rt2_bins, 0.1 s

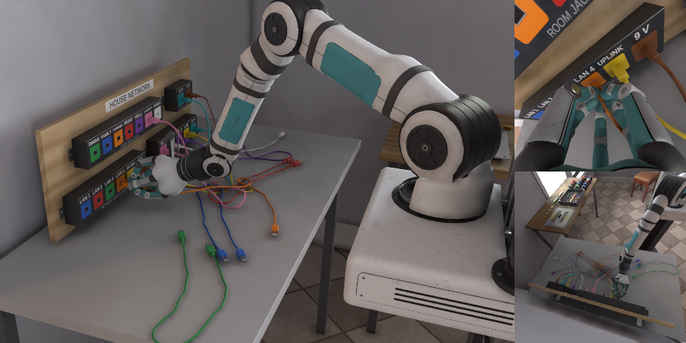R 776 -276 62, 90 0 -44, -44 0 -90, 5, tips 0 -16 146, 13 -3 144, 6 7 147, -3 6 148, -10 -3 145. Base. Camera 72 869 707, 29 -86 -41, -94 -33 3

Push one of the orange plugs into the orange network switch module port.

0 131 128 129 128 128 128 255 128 128 128 127 129 128 128 127 127 129 127 127 129 128 127 128 128 128
